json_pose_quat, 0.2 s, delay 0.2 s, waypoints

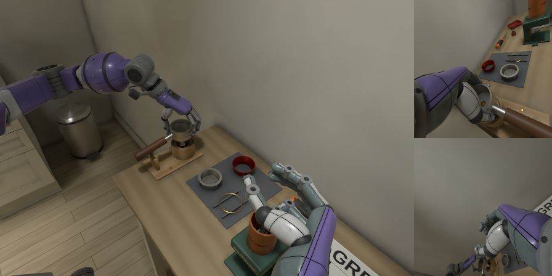R 518 -243 370, 0 100 0, 98 0 -17, 30, tips 15 24 124, 24 69 125, 6 70 125, -10 40 66. L 560 197 108, -5 -8 -100, -85 53 0, 62, tips 16 -11 124, 20 -87 125, 3 -90 125, -13 -86 122. Base. Camera 346 -409 646, 34 67 -66, 89 -46 -1
{"right": {"position": [0.518, -0.243, 0.370], "rotation": [0.542, -0.541, -0.455, -0.454], "gripper": 0.030, "thumb": [0.015, 0.024, 0.124], "index": [0.024, 0.069, 0.125], "middle": [0.006, 0.070, 0.125], "ring": [-0.010, 0.040, 0.066]}, "left": {"position": [0.560, 0.197, 0.108], "rotation": [0.042, 0.484, -0.874, 0.023], "gripper": 0.062, "thumb": [0.016, -0.011, 0.124], "index": [0.020, -0.087, 0.125], "middle": [0.003, -0.090, 0.125], "ring": [-0.013, -0.086, 0.122]}, "base": [0.000, 0.000, 0.000]}

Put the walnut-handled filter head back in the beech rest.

{"right": {"middle": [0.006, 0.069, 0.125], "ring": [-0.010, 0.040, 0.065]}, "left": {"position": [0.560, 0.196, 0.103], "rotation": [0.044, 0.483, -0.874, 0.024], "gripper": 0.048, "thumb": [0.016, -0.060, 0.108], "index": [0.020, -0.060, 0.121], "middle": [0.006, -0.073, 0.123], "ring": [-0.010, -0.078, 0.121]}}
